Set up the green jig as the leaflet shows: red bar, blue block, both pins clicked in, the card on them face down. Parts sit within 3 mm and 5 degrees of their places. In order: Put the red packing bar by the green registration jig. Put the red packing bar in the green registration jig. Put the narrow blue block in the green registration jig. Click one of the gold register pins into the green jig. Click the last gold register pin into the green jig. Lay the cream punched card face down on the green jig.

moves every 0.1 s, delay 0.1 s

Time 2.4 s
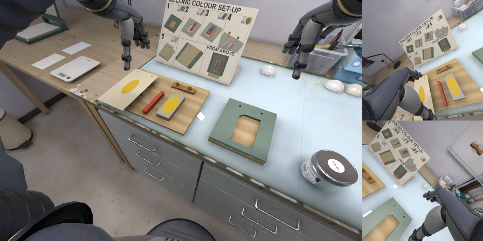C551 R567550338500600500525500597096t515488623i521606624m504606625r487607622l472604602e620533268 L470553350500600500475500403096t515512623i521394624m504394625r487393622l472396602e392539310

hold
R500498500 L500498500
R500494500e500494500 L500494500e500494500
R500488500e500487500 L500487500e500487500
R500482499e500482500 L500482499e500482500
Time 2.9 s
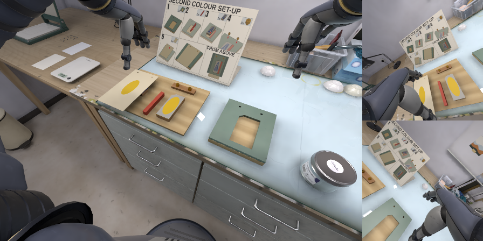C551 R567550338500600500525500597096t515488623i521606624m504606625r487607622l472604602e620533268 L470553350500600500475500403096t515512623i521394624m504394625r487393622l472396602e392539309

R500477499e500479500 L500478499e500479500
R500473499e499476501 L500473499e501477501
R500475500e499477500 L500474500e501477501
R500480500e500480500 L500480500e500480500
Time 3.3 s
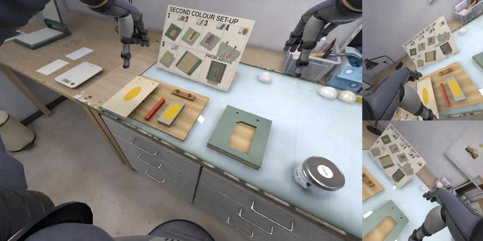C551 R567549338500600500525500597096t515488623i521606624m504606625r487607622l472604602e620533268 L470551349500600500474500403096t515512623i521394624m504394625r487393622l472396602e392540310

R500482500e500481500 L500482500e500481500
R500480500e500480500 L500481500e500480500
R500479500e500480500 L500480500e500479500
R500479500e500480500 L500479500e500480500
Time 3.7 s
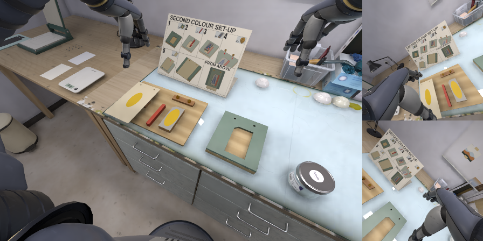C551 R567549338500600500525500597096t515488623i521606624m504606625r487607622l472604602e620533268 L470551350500600500475500403096t515512623i521394624m504394625r487393622l472396602e392540310

R500480500e500480500 L500479500e500481500
R500481500e500480500 L500480500e500481500
R500481500e500481500 L500482500e499481500
R500481499e500481500 L500481499e499480500
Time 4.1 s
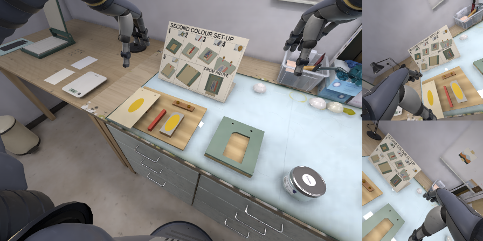C551 R567549338500600500525500597096t515488623i521606624m504606625r487607622l472604602e620533268 L470551350500600500475500403096t515512623i521394624m504394625r487393622l472396602e393540310

R500480499e500480500 L500480499e500479500
R500480500e500479500 L500480500e500480500
R500482500e500480500 L500482500e499480499
R500486500e501483499 L500485500e498482499
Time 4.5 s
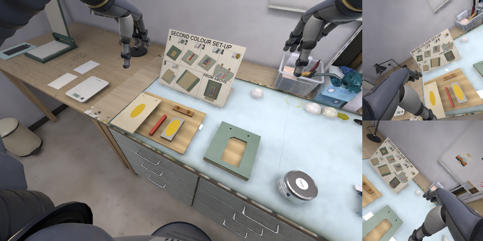C551 R567549338500600500525500597096t515488623i521606624m504606625r487607622l472604602e620532268 L470552350500600500475500403096t515512623i521394624m504394625r487393622l472396602e392539310

R500491500e501489499 L500491500e499488499
L500497500
hold
hold
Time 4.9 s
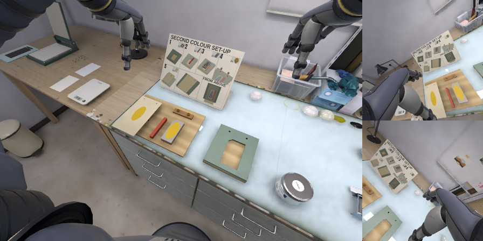C551 R567550338500600500526500597096t515488623i521606624m504606625r487607622l472604602e620532268 L470553350500600500475500403096t515512623i521394624m504394625r487393622l472396602e392539310

hold
hold
hold
B500500496
B500500490
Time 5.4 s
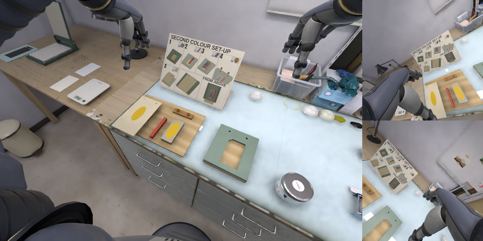C551 R567550338500600500525500597096t515488623i521606624m504606625r487607622l472604602e620532268 L470552350500600500475500403096t515512623i521394624m504394625r487393622l472396602e392539309

B500500483
B500500477
R502500499 B500500471
B500500466
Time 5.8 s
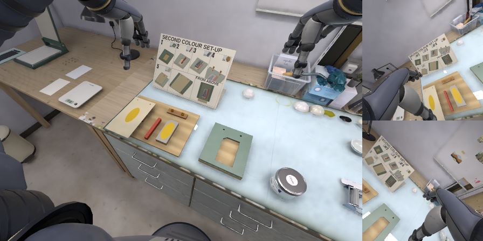C551 R567550338500600500525500597096t515488623i521606624m504606625r487607622l472604602e620532268 L470552350500600500475500403096t515512623i521394624m504394625r487393622l472396602e392539309

B500500460
L501500500 B500500455
R501500499 B500500450
B500500445
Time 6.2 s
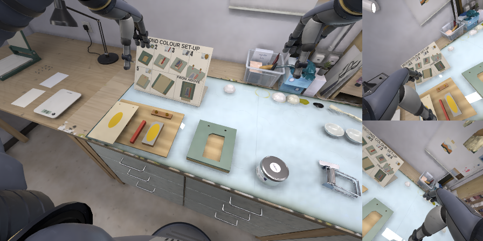C551 R567550338500600500525500597096t515488623i521606624m504606625r487607622l472604602e620532267 L470553350500600500475500403096t515512623i521394624m504394625r487393622l472396602e392539309

L501499499 B500500440
L501499499 B500500436
R501499499 B500500433
B500500429
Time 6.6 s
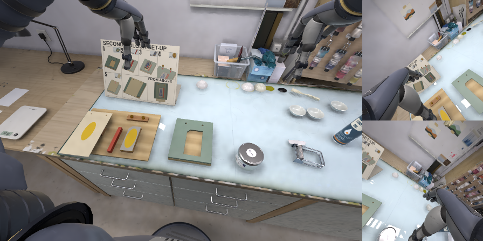C551 R567550337500600500525500597096t515488623i521606624m504606625r487607622l472604602e620533267 L470552350500600500475500403096t515512623i521394624m504394625r487393622l472396602e392539310

B500500426
B500500424
L501500499 B500500421
B500500419
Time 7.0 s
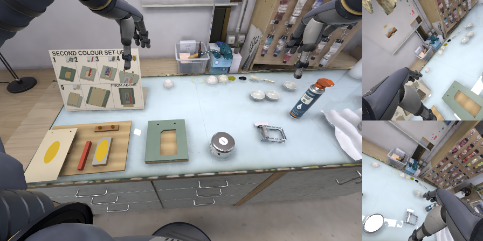C551 R567550337500600500525500597096t515488623i521606624m504606625r487607622l472604602e619532271 L470552350500600500475500403096t515512623i521394624m504394625r487393622l472396602e389539306

B500500418
B500500417
L500499500 B500500416
B500500416
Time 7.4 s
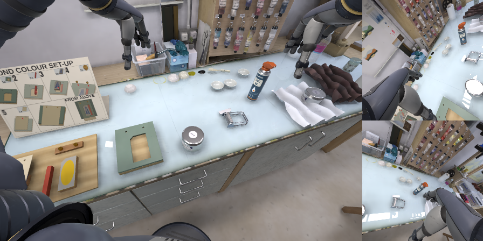C551 R567550337500600500525500597096t515488623i521606624m504606625r487607622l472604602e620532267 L470552350500600500475500403096t515512623i521394624m504394625r487393622l472396602e392539310

B500500417
B500500418
B500500419
B500500421
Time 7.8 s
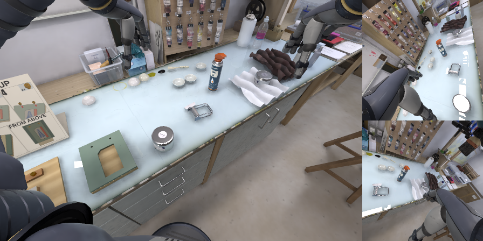C551 R567550337500600500525500597096t515488623i521606624m504606625r487607622l472604602e620532267 L470552350500600500475500403096t515512623i521394624m504394625r487393622l472396602e392539310

B500500424
B500500427
B500500429
B500500433
